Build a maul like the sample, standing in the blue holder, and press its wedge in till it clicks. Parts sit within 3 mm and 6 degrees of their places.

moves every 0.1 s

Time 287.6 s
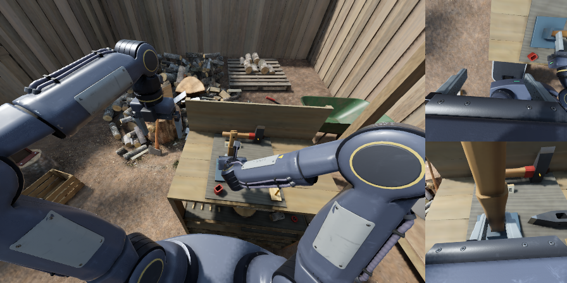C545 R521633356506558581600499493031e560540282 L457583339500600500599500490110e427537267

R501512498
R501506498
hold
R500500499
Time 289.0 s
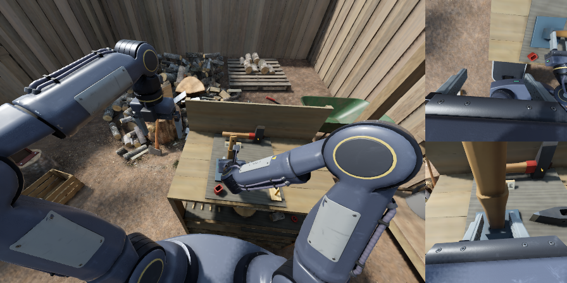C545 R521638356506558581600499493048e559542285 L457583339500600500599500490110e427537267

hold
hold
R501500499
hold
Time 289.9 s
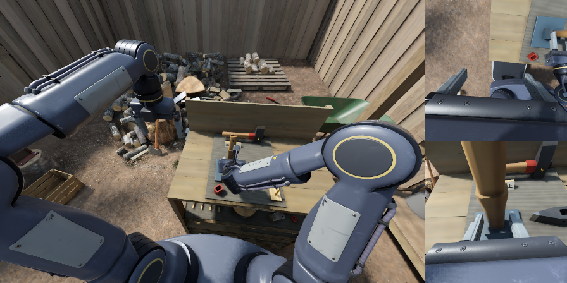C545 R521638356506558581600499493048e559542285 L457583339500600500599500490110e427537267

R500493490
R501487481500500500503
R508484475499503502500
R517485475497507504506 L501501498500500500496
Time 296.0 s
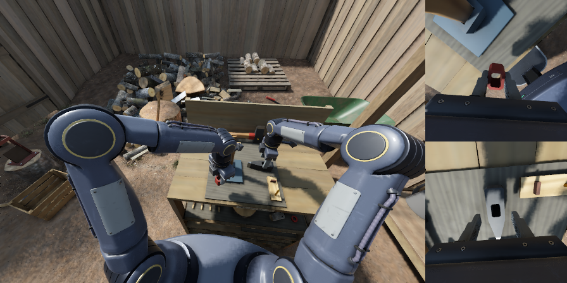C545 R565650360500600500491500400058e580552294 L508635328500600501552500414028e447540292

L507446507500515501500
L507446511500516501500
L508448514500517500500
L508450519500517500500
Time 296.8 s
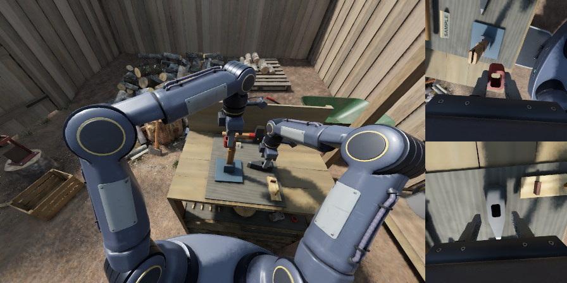C545 R565650360500600500491500400058e580552294 L515595342499600500508500400028e453543297

L514493529501510500500
L511503523501507500500
L507503515
L503501508500502500500
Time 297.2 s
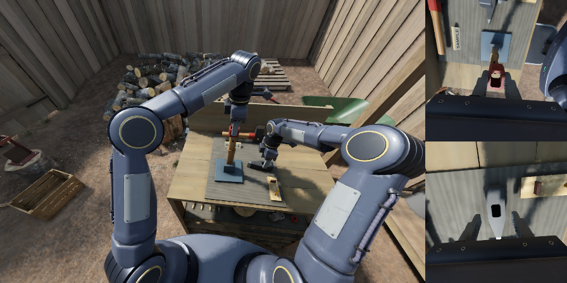C545 R565650360500600500491500400058e580552293 L520592354499600500494500400028e461548304

hold
hold
hold
hold
L499501499
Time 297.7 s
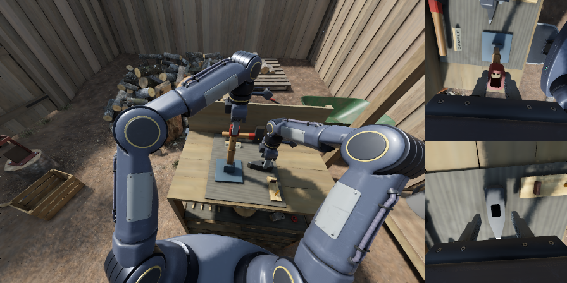C545 R565650360500600500491500400058e580552293 L520592355499600500493500400028e462548305

L499502499
L498504498
L498505498500499499500
L498505498
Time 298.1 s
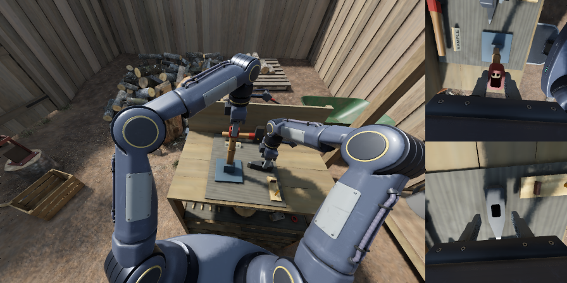C545 R565650360500600500491500400058e580552293 L520594355499600500493500400028e461548305

L499505499
L500504499
L499502499
L499500499
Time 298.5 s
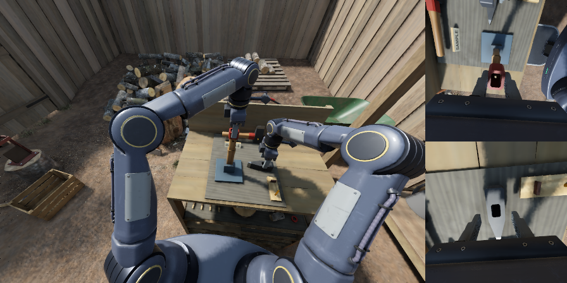C545 R565650360500600500491500400058e580552293 L520597355499600500493500400028e460548305

L499499499
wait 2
L499503499
L499509499
L499516499
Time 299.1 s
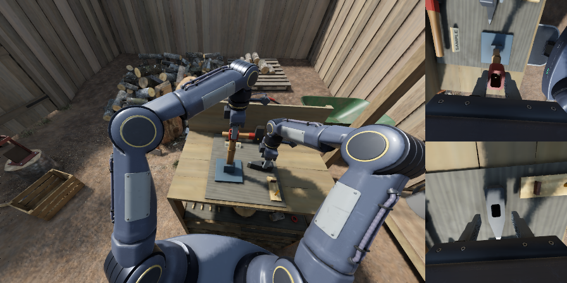C545 R565650360500600500491500400058e580552293 L520599355499600500493500400028e460548305

L500522498
L500525498
L500524499
L499522499500501500500
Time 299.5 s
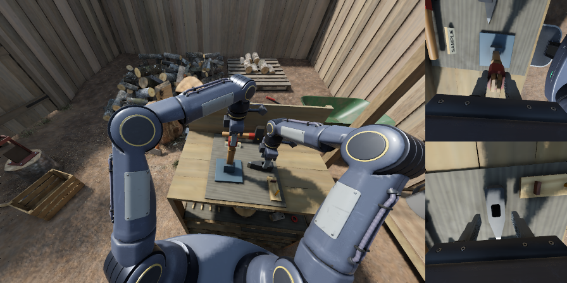C545 R565650360500600500491500400058e580552293 L521609355499600500493500400028e459549306

L499519499
L499512499
L500506499
hold
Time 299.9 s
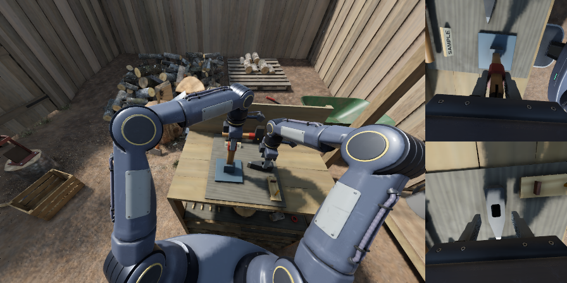C545 R565650360500600500491500400058e580552293 L520615355499600500493500400028e458550307

hold
L499499499
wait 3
L499499499500500500517
hold
hold
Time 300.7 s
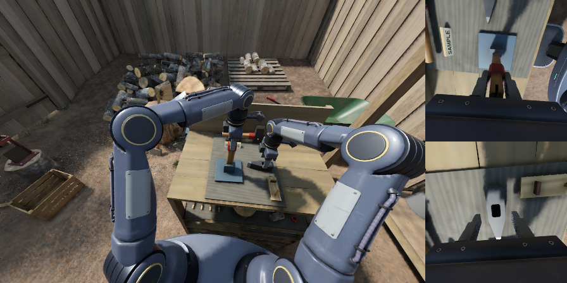C545 R565650360500600500491500400058e580552293 L520615355499600500493500400028e458550307

hold
hold
hold
L500500499
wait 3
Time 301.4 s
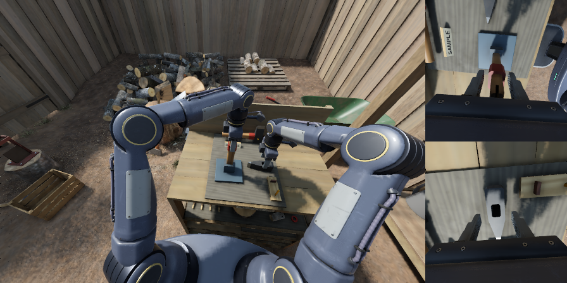C545 R565650360500600500491500400058e580552293 L521615355499600500493500400045e459550307

R499508499 L499491498
R499517499 L499481498
R500521499501501500500 L499466498
R500518499501501500460 L497458499
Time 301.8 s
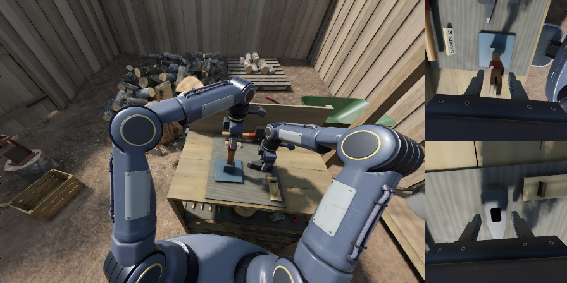C545 R565656360500600500491500400058e580554296 L520607355499600500492500400045e459549306

R499512498500501500460 L486460500
R499505499500500500460 L473469500
L460480501
R499499499500500500460 L453488501
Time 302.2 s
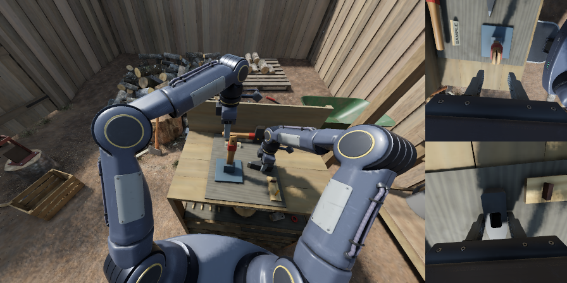C545 R565660360500600500490500400035e580556297 L511594355500600500493500400045e453546302

R499499499500500500464 L450492502
L450492502
L452492501
L453493501
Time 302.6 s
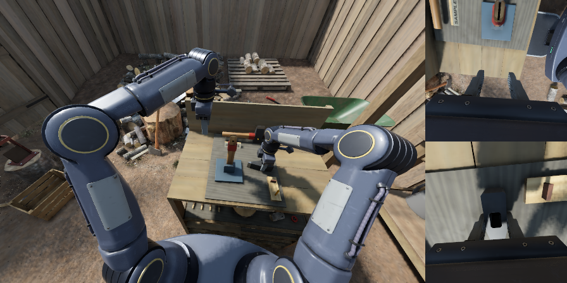C545 R565660360500600500490500400036e580556297 L490591356500600500492500400045e441543295

L461494501
L474496500
L488497500
L496499499
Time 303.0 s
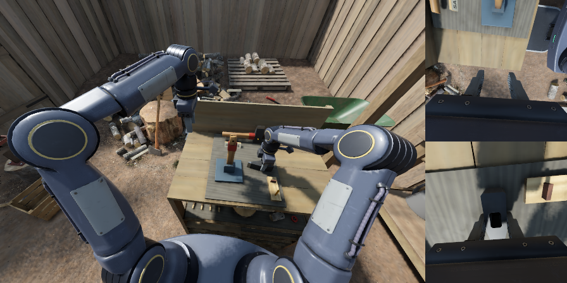C545 R565660360500600500490500400036e581556297 L478589356500600500492500400045e436542291

hold
hold
R499489499
R499478499
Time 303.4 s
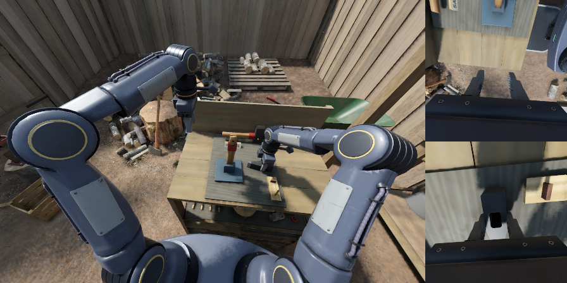C545 R565659359500600499490499400036e580555297 L478589356499600500493500400045e436541291

R499461501
R498447500
R496440499
R494439499
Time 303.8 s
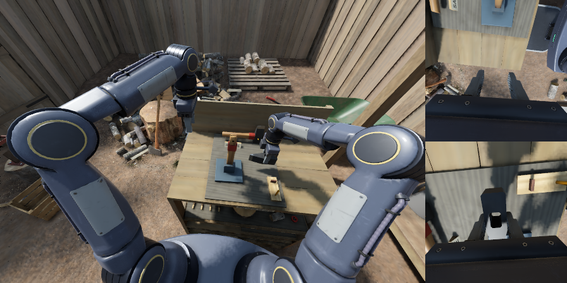C545 R564640359500600500490500400036e580549289 L478589356499600500493500400045e436541291

R492440499
R492440499
R493440499
R493440499
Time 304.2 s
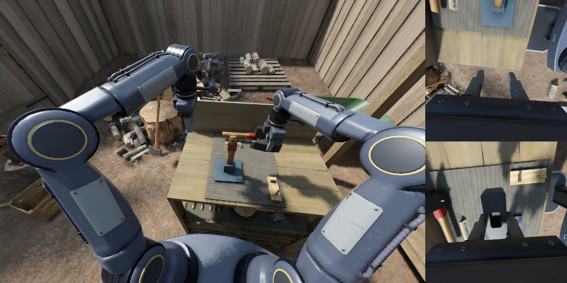C545 R561616359500600500490500400036e578545283 L478589356499600500493500400045e436541291

R492441498
R488442498501499500500
R475452497
R461465496500499500500
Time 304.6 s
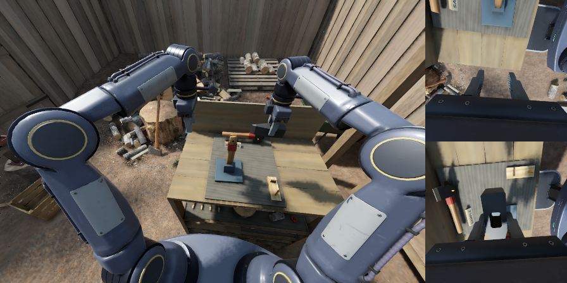C545 R558596359500600500491500400036e574543282 L478589356499600500493500400045e436541291

R449480494 L499499499
R446492494500499500500
R452498494
R462500495500499500500
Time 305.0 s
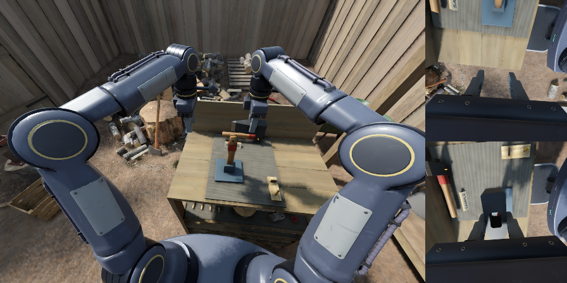C545 R535590356500600500492500400036e566543285 L478589356499600500493500400045e436541291

R466501495
R468501495
R473500496
R480499497
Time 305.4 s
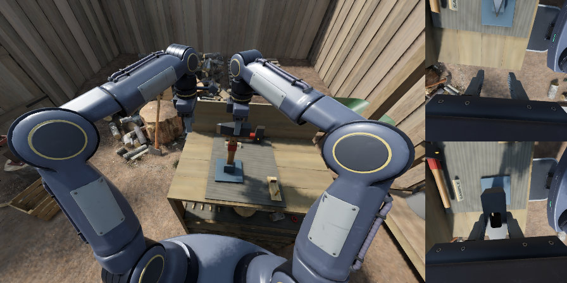C545 R521592355500600500493500400036e561544288 L478589356499600500493500400045e436541291

R490497498
hold
hold
hold
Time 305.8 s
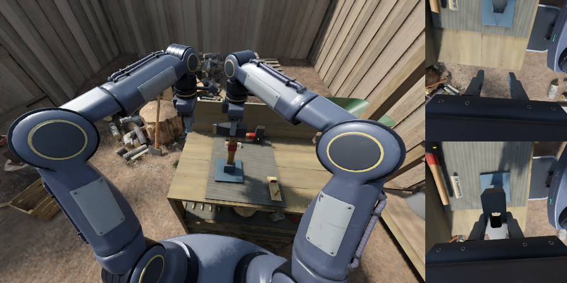C545 R519592355500600500493500400036e559544289 L478589356499600500493500400045e436541291

hold
hold
R501497498
hold
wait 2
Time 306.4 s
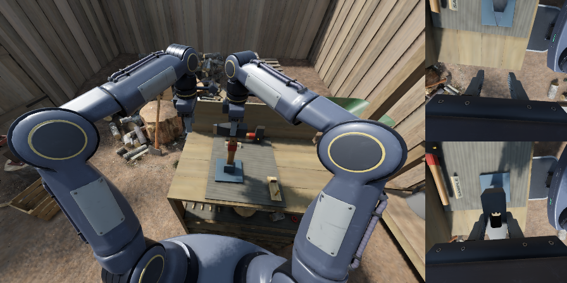C545 R519592355500600500493500400036e560544288 L478589356499600500493500400045e436541291

R501498498
R501500498
R501502498
R500504499
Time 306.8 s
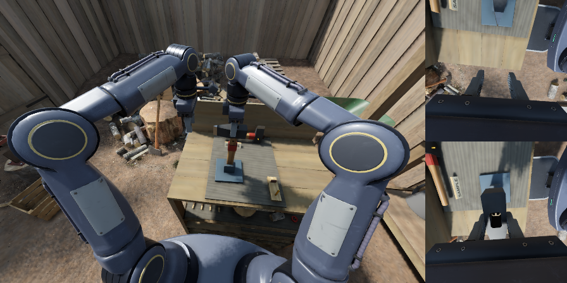C545 R519594355500600500493500400036e560544288 L478589356499600500493500400045e436541291

R500510498
R500516498
R501519498
R500518499
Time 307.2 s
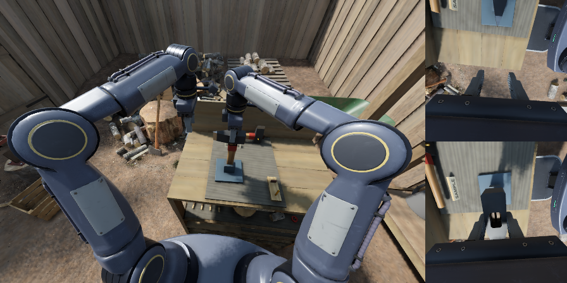C545 R519603355500600500493500400036e561544288 L478589356499600500493500400045e436541291

R500512499
R500504499
hold
hold
R501500498500499500516
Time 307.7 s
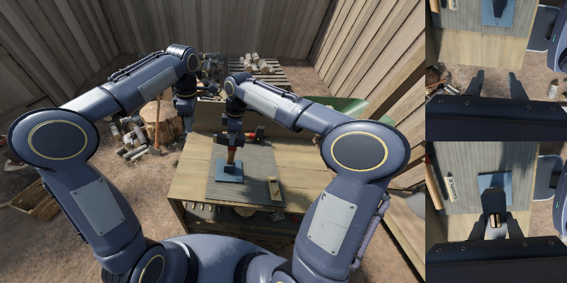C545 R519606355500600500493500400036e562544289 L478589356499600500493500400045e436541291

hold
R501500498500500500500
hold
hold
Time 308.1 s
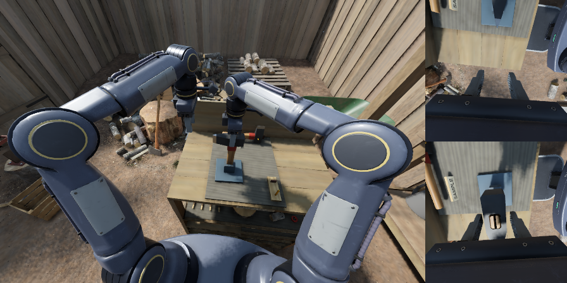C545 R519606355500600500493500400052e562544289 L478589357499600500493500400045e436542291

R500500499
hold
hold
R500490499
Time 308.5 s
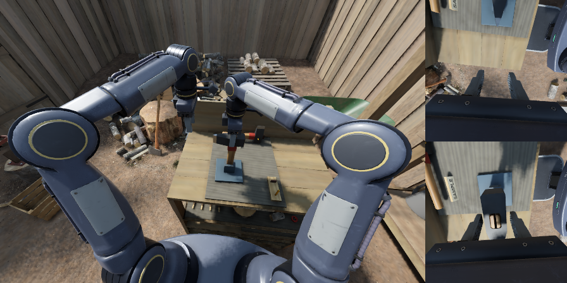C545 R519606355500600500493500400052e562544289 L478589357499600500493500400045e436542291

R502480498500500500494
R512476493500500503500
R525479488501500507484
R536489483501500510500
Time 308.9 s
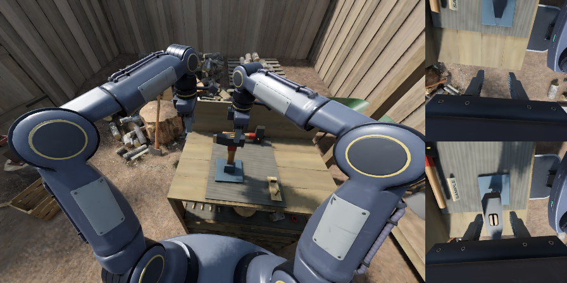C545 R523598353497600500493500400051e566542284 L478589357500600500493500400045e436542291

R541501480501500512487
R541513479501500514500
R537521478501500515500
R531527478501500516500
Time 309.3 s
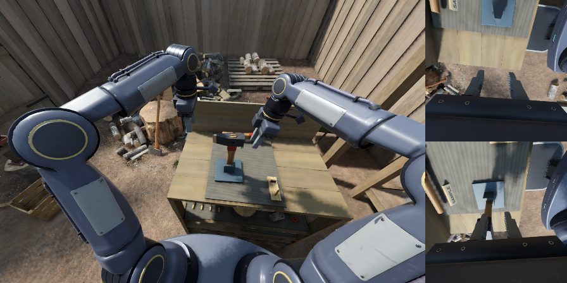C545 R541602344475597502493500400031e579540269 L478589357499600500493500400045e436542292

R527532478501500516500
R525535478501500516500
R524535478501500515500
R524535478501500516500
